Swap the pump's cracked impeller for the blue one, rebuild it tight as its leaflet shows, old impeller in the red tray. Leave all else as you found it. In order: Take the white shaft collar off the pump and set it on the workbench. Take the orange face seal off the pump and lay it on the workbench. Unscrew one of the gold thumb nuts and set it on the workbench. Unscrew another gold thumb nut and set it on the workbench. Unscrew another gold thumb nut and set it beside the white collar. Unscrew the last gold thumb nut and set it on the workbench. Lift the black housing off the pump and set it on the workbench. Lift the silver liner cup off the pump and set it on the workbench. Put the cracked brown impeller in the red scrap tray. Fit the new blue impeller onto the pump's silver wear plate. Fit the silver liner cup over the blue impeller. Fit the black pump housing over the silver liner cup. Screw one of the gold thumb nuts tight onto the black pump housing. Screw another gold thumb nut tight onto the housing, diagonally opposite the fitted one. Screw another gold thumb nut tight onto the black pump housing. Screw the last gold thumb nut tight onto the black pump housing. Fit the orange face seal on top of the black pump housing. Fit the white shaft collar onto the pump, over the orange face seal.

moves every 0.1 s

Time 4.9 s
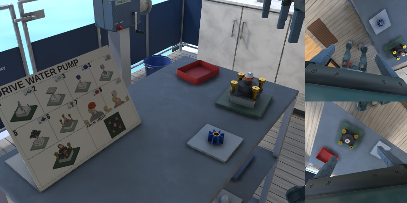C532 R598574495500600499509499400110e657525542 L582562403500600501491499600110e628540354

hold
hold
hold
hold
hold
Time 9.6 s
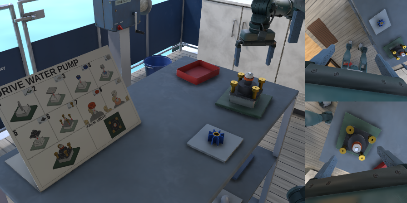C532 R593618509500600499400500494110e646579561 L582562403500600500491500600110e628540354

R499520501501500501460
R499524501501500500460
R499522500500500500460
R500517500500500500460
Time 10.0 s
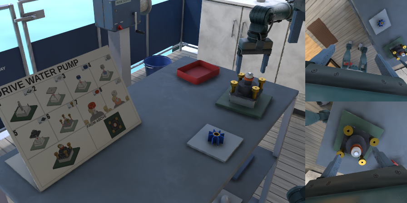C532 R593627510499600500400499494082e647581562 L582562403500600501491499600110e628540354

R501511500500500501462
R500505500
R500502501
hold
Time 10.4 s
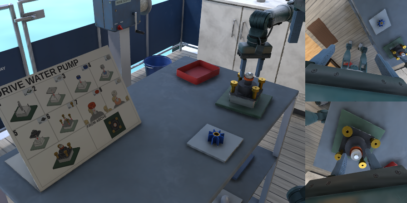C532 R593630510499600500400499494046e647582562 L582562403500600501491499600110e628540354

R500500500500500500460
R500500500500500500460
R500500500500500500465
hold
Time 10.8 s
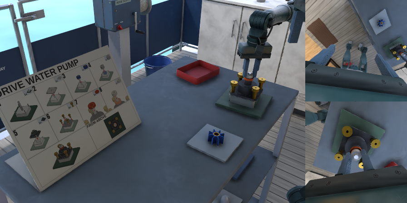C532 R593630510499600500400499494027e647582562 L582562403500600501491499600110e628540354

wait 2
R500496500
R500492500
R500488500
R500489500
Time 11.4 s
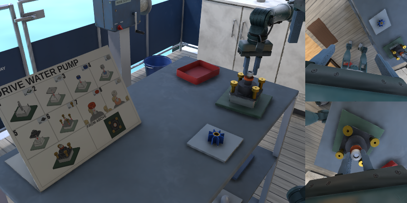C532 R593628510499600500400499494027e647582562 L582561403500600501491499600110e628540354

R499483502
R497478509
R492482527
R487491545
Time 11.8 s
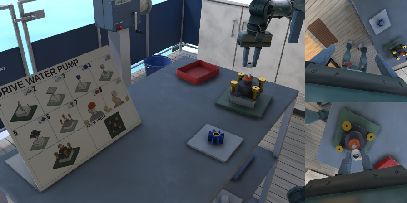C532 R591620515498600500400498494027e648580563 L582562403500600501491499600110e628540354

R483502556
R482511560
R483523558
R484535552
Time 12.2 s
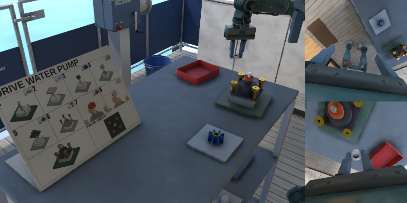C532 R584624540499600499400499494027e654581565 L582562403500600501491499600110e628540354

R488548542
R491556530
R495557518e497507499
R497552509
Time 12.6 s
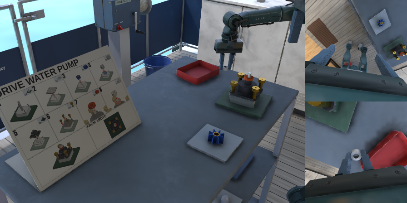C532 R579646554499600500400499494027e654584565 L582562403500600501491499600110e628540354

R499539504
R500526501501499500500
R500514499
R500508499500500500500
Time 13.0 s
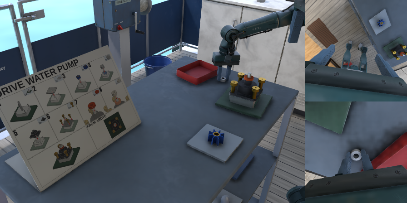C532 R579659555499600501400499493027e652586564 L582562403500600501491499600110e628540354

hold
R500501500500500500517
hold
hold
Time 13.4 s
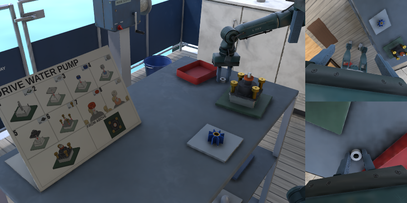C532 R579660555499600500400499494036e652587564 L582562403500600501491499600110e628540354

hold
hold
hold
R500486500500500500508
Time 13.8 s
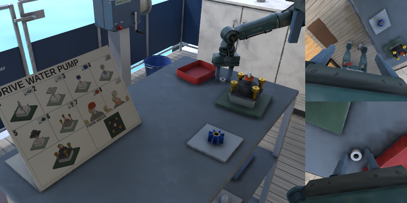C532 R579659555499600500400499494045e652587564 L582562403500600500491500600110e628540354

R500469499
R501452495
R503443488
R506442479
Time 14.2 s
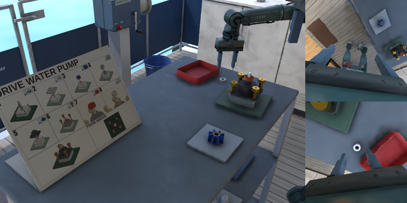C532 R580638551498600501400498494052e655583565 L582562403500600500491500600110e628540354

R509445469
R512454457499500499500
R515466447
R517480440e489496497
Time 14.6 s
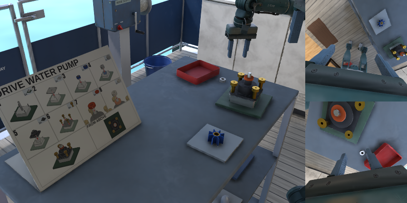C532 R586620532499600500400499494052e654580565 L582562403500600500491500600110e628540354

R518491439e485497495
R516500445e484499494
R513508457
R507515475
